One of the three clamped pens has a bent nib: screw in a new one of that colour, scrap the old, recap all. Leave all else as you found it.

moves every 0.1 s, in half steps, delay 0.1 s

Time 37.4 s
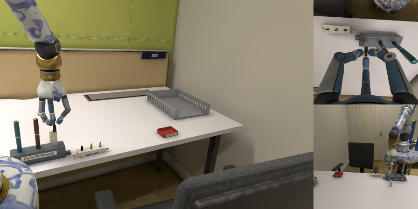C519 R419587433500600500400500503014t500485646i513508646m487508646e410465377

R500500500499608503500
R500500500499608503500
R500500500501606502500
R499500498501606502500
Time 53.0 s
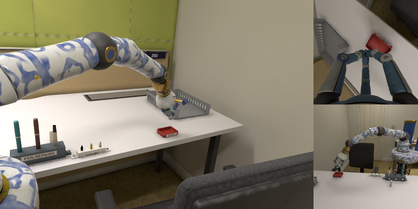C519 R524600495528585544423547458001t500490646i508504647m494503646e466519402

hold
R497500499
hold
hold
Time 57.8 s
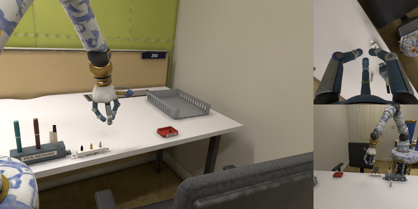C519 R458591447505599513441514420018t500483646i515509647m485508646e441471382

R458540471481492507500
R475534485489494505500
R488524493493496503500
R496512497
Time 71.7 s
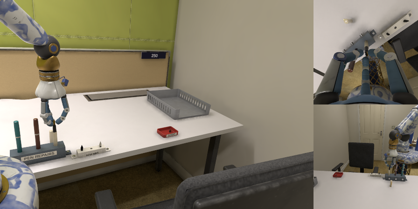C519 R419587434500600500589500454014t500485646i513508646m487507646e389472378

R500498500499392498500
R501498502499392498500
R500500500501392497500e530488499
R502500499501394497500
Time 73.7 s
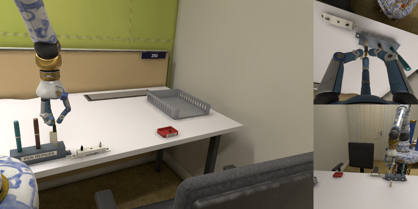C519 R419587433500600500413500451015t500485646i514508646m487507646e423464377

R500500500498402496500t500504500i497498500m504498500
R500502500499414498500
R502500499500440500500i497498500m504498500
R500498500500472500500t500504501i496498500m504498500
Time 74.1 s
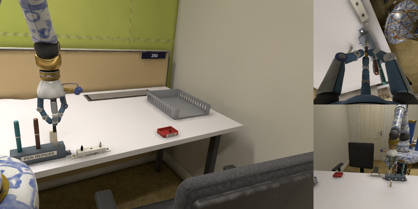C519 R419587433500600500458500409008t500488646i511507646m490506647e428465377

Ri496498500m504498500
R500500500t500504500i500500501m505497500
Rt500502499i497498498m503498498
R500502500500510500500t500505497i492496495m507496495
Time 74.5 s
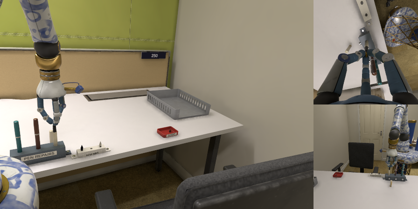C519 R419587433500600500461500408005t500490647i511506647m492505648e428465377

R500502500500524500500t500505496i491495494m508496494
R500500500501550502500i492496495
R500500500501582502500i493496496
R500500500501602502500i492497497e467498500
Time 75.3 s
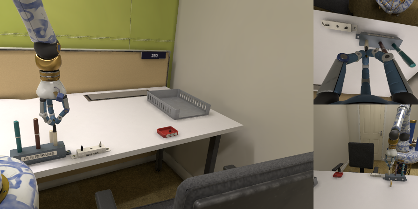C519 R419587433500600500400500505003t500491646i510504646m493504646e419464377

R498500501499608503500
R498498501502608504500
R498498501502608504500
R498500501499608503500e465504501
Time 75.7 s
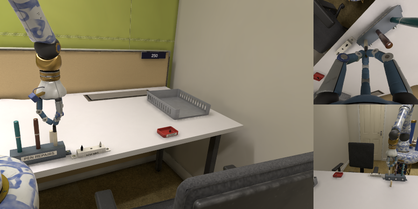C519 R419587433500600501436500577002t500491646i510504646m492503646e414464377

R498500501499610503500
R496498502501610502500
R498498501502608504500
R498500501502608504500t500508496i490498495m511496494
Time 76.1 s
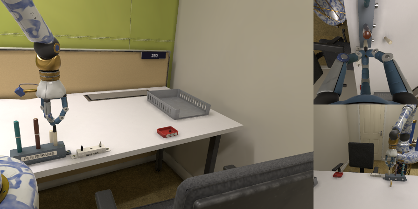C519 R419587433500600500505500600002t500491646i509504646m492503646e408465377

R498500501499610503500
R498500501499608503500
R499500503501608502500e462512500
R500500500501608502500
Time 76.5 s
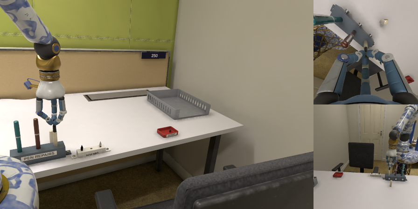C519 R419587433500600500577500564002t500492646i509505646m492504646e402467377

R500500500501608502500
R500500500499610503500
R500500500499610503500
R500500500501608502500e459518502
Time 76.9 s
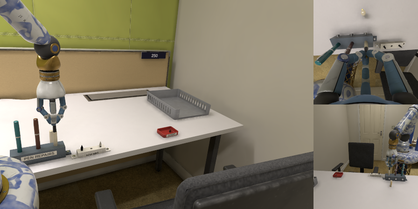C519 R419587434500600500597500475002t500492646i509505646m492504646e392471378

R501500497501608502500
R501500497501600502500
R501500497499588503500
R499500498498564501500t500503498i494498497m506498497
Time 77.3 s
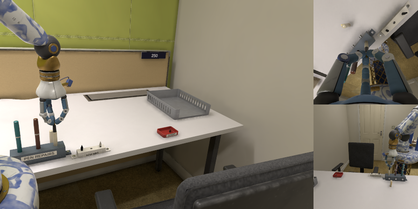C519 R419587434500600501560501420002t500492646i509505646m492504646e385474378

R498500496500534500500t500501500i500501500m500501500
R500500496500514500500t500499500i501501500m499501500
R501500497500508500500t500499500i501501500m498501500
R499502498500488500500t500498499i501502500m498501500
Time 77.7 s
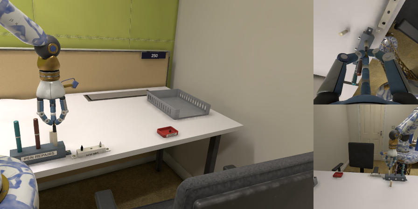C519 R419587434500600501537501407006t500490646i512505646m491505646e382476378

R499500498499456498500t500498499i502502500m497502500
R500500500499424498500t500497500i502502500e521486499
R502500499499404498500t500498500
R500498500499396498500t500498500i500501500m498501500
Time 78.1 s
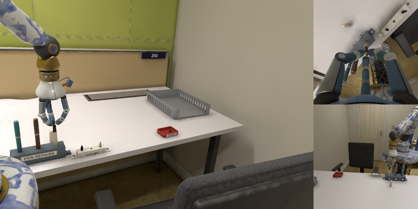C519 R419588433500600500577500437012t500487646i514507646m489506646e387473378

R500498500499392498500
R501498502501392497500
R503498501501392497500t500499501
R500498500499394498500
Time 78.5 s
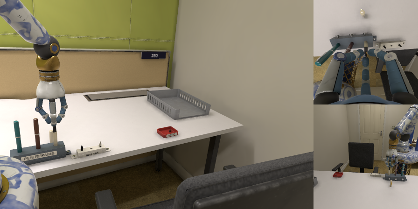C519 R419587433500600500600500504013t500486646i513508646m487507646e393470378

R500500500499392498500m499501500
R500500500499392498500e529490500
R501498502499392498500
R500498500499394498500
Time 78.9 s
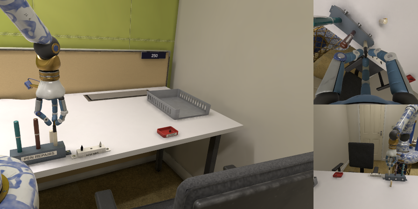C519 R419587433500600500565500576015t500485647i513508646m487508646e401467377

R502500499501392497500
R501500502501392497500
R500500500499392498500
R500500500499394498500
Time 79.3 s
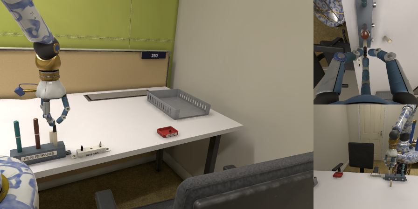C519 R419587433500600501488500599015t500485647i513508646m486508646e408465377

R500498500499394498500
R500498500498394496500
R503500501500394496500
R503500501501394497500e520500500
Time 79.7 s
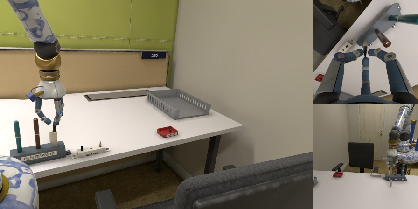C519 R419587433500600500419500559015t500485647i513508646m486508646e414464377

R500500500499394498500
R499500498498392496500
R500500500498394496500
R500500500499392498500
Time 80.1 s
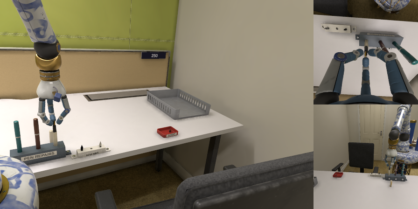C519 R419587433500600500402500481015t500485647i513508646m486508646e419464377

R500500500501392497500
R502500499501400497500t500505500i497498500m504498500
R500498500499414498500
R500500500499440498500t500505500i496498500
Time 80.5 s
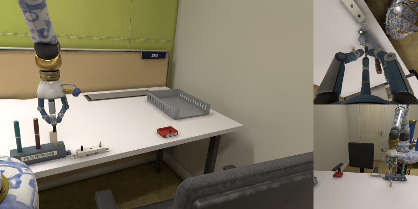C519 R419587433500600500444500417011t500487647i512507646m488507646e425465377

R500500500499472498500t500505500i496498500m504498500
R500500500500494500500t500501500i501500500m504498500
Rt500502499i499499499m501499499
Rt500505497i494496497m504497497
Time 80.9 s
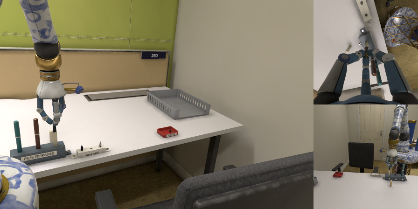C519 R419587433500600500461500408006t500490647i511507647m491506647e427465377

R500500500500508500500t500507496i491495495m506496495
R500500500500524500500
R500500500501550502500
R500500500501582502500i493496496
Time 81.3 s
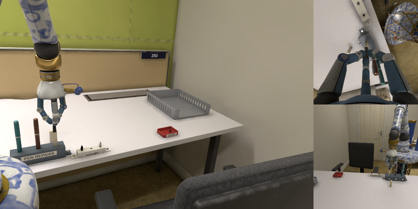C519 R419588433500600500443500418004t500491646i509505646m491506646e426465377

R500500500501602502500t500506497i492496496m507495496
R498498501502608504500t500507497i491496496m508494496e467498500
R498498501502608504500t500508496i489496495m509493495
R498500501500610504500i488496494
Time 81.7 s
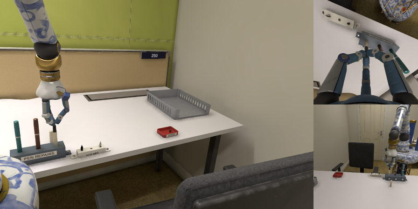C519 R419588433500600501401500484004t500491646i510504646m492506646e420464377

R498500501500608504500
R498498501499608503500
R498500501499610503500
R498500501501610502500
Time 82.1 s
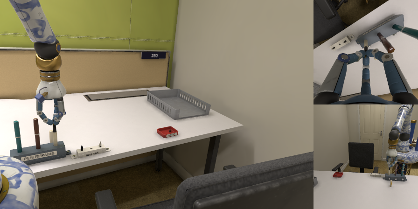C519 R419588433500600500422500562003t500491646i509504646m492506646e415465377

R498498501501610502500i489498494m508493494
R498500501502608504500e467506500
R499500503502610504500
R501498502499608503500
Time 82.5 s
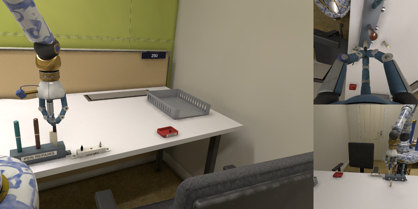C519 R419588433500600500484500599003t500491646i508505645m491505646e409465377

R500500500499608503500
R500500500501608502500i491497495m510493494
R500500500501610502500
R500500500502610504500
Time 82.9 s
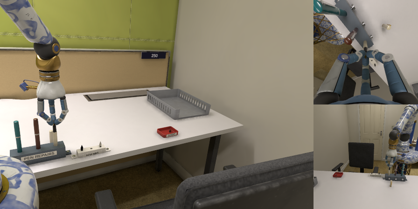C519 R419588433500600500570500571003t500491646i507506645m490505646e401467378

R500500500502608504500
R501500497499608503500e459516502
R499500498499610503500i492496496
R499500498499608503500
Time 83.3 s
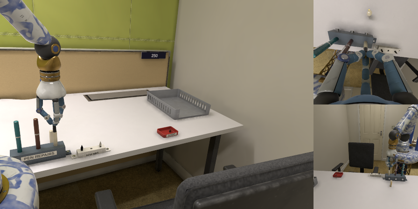C519 R419588434500600500600500506003t500492646i508506645m491505646e395469378

R501500497499608503500
R499500498500608500500
R498500496500600500500
R498500496499588503500
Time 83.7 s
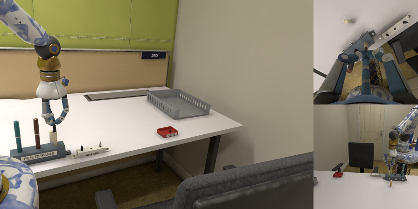C519 R419587434500600501566500425003t500492646i508506646m491505646e385474378

R498500496499564503500t500504498i495498498m505496497
R496500497500534500500t500501500i499500500m499500500
R496500497500514500500t500499500i500501500
R498502496498508501500t500499500i501502500m498501500
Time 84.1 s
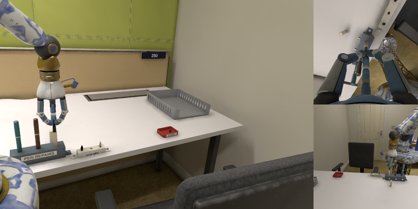C519 R419587434500600501538501407006t500490647i510506647m490506646e382476378

R499502498498488501500t500498499i501502499m498501500
R499500498499454498500t500498499i501502499m497502500e511492499
R500500500501424497500t500498499i501502499m499501500
R500500500499406498500i501501499
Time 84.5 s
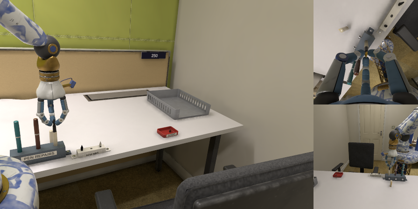C519 R419588433500600500557500418011t500488646i512508646m488507646e383476378

R502498499499396498500t500499500
R502498499502392499500
R500498500500394500500t500499500i500499500
R501498502499392498500t500498500i500499501e530488499
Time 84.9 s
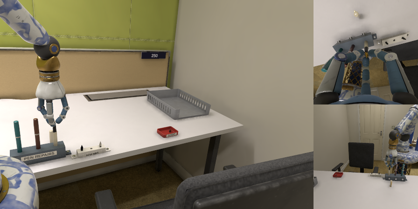C519 R419588433500600501599500483012t500487646i512509645m488507646e391471378

R501500502501392497500m499500500
R500500500501392497500t500499501i501500501m499500501
R500498500499394498500
R501498502499394498500
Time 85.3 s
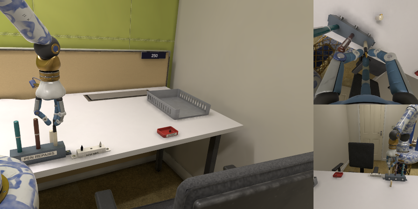C519 R419588433500600500579500561014t500485647i513508646m487508646e399468377

R501498502501394497500
R502500499501392497500
R500500500499392498500
R500500500498392496500
